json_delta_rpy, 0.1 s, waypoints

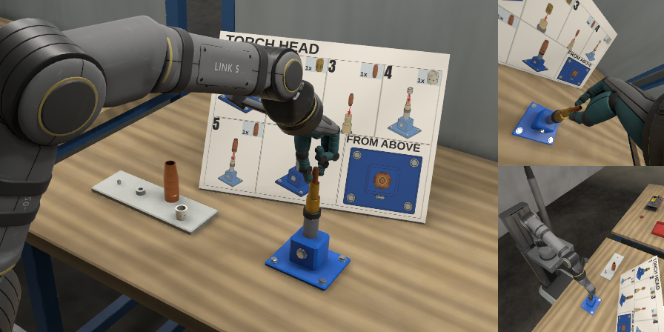R 556 -125 174, 0 -1 -100, 97 -25 1, 6, tips 12 26 105, 14 52 106, 5 38 58. Base. Camera -166 -500 660, 71 49 -51, 57 -82 2

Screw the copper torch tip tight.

{"arm": {"position": {"x": -0.5, "y": 0.6, "z": 0.8}, "grip": 0.01, "thumb": {"thumb_x": -5.6, "thumb_y": 10.6, "thumb_z": -0.8}, "index": {"index_x": 6.2, "index_y": -9.6, "index_z": -0.9}, "middle": {"middle_x": 0.0, "middle_y": -0.1, "middle_z": -0.8}}, "base": {"forward": 0.2, "left": -0.5, "turn_left": 0.0}}
